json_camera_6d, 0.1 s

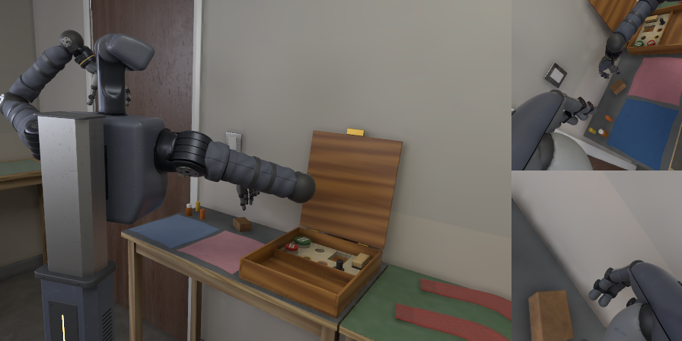R -37 133 1481, 8 97 24, 28 -26 92, 46, tips 15 17 124, 24 78 125, 7 78 125, -10 40 66, -21 39 59. L -506 -235 1286, -2 98 20, -97 3 -26, 96, tips 15 12 123, 21 -106 124, 4 -106 125, -13 -107 122, -28 -104 102. Base. Camera 564, 6 -97 -22
{"right": {"position": [-0.037, 0.133, 1.481], "rotation": [-0.956, 0.010, 0.293, 0.281, -0.257, 0.925], "gripper": 0.046, "thumb": [0.015, 0.017, 0.124], "index": [0.024, 0.078, 0.125], "middle": [0.007, 0.078, 0.125], "ring": [-0.010, 0.040, 0.066], "little": [-0.021, 0.039, 0.059]}, "left": {"position": [-0.506, -0.235, 1.286], "rotation": [0.259, 0.197, -0.946, -0.966, 0.035, -0.257], "gripper": 0.096, "thumb": [0.015, 0.012, 0.123], "index": [0.021, -0.106, 0.124], "middle": [0.004, -0.106, 0.125], "ring": [-0.013, -0.107, 0.122], "little": [-0.028, -0.104, 0.102]}, "base": [0.000, 0.000, 0.000]}

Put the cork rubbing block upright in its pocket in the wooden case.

{"right": {"position": [-0.040, 0.137, 1.484], "rotation": [-0.902, -0.037, 0.431, 0.427, -0.228, 0.875], "gripper": 0.051, "thumb": [0.015, 0.014, 0.124], "index": [0.024, 0.080, 0.125], "middle": [0.007, 0.079, 0.125], "ring": [-0.010, 0.040, 0.066], "little": [-0.021, 0.039, 0.059]}, "left": {"position": [-0.505, -0.235, 1.286], "rotation": [0.259, 0.197, -0.946, -0.966, 0.035, -0.257], "gripper": 0.096, "thumb": [0.015, 0.012, 0.123], "index": [0.021, -0.106, 0.124], "middle": [0.004, -0.106, 0.125], "ring": [-0.013, -0.107, 0.122], "little": [-0.028, -0.104, 0.102]}, "base": [0.000, 0.000, 0.000]}
